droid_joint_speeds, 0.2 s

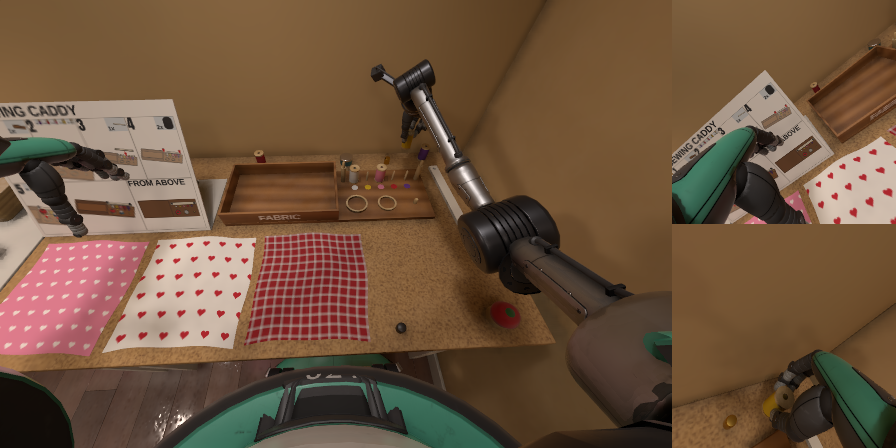R joints 59 9 -24 60 -9 -84 61, 704 -238 909, 10 1 -99, 69 -72 7, 21, tips 15 28 124, 24 64 126, 6 64 125, -9 41 57, -22 41 52. L joints -2 49 36 136 58 -99 16, 380 371 1020, 0 1 -100, -100 0 0, 96, tips 15 12 123, 21 -106 124, 4 -106 125, -13 -107 122, -28 -104 102. Torso joints 256. Base. Camera 125 -3 1298, 57 -2 -82, -4 -100 0

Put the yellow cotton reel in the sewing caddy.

[-0.15, 0.20, -0.17, 0.57, 0.36, -0.14, -0.26, 0.94, 0.000, 0.000, 0.000, 0.000, 0.000, 0.000, 0.000, 0.000, 0.000, -0.002, 0.004, -0.005, 0.000, 0.000, 0.000, 0.00, 0.00, 0.00, 0.00, 0.00, 0.00, 0.00, 0.00, 0.000, 0.000, 0.000, 0.000, 0.000, 0.000, 0.000, 0.000, 0.000, 0.000, 0.000, 0.000, 0.000, 0.000, 0.000, -0.001, 0.000, 0.000, 0.00]
